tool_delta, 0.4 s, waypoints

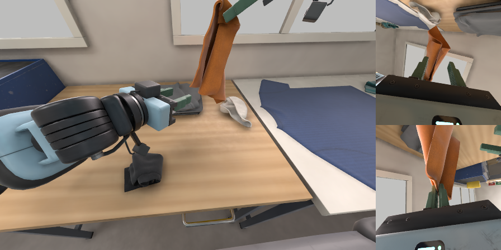R 100 28 394, -67 58 47, -48 14 -87, 5. L -26 178 279, 56 26 79, -81 0 58, 49. Base. Head -6 46. Camera 1214, 0 72 70, 100 0 0

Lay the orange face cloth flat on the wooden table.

R500500500500500500501 L500509536503498500497 B500500500 E500499
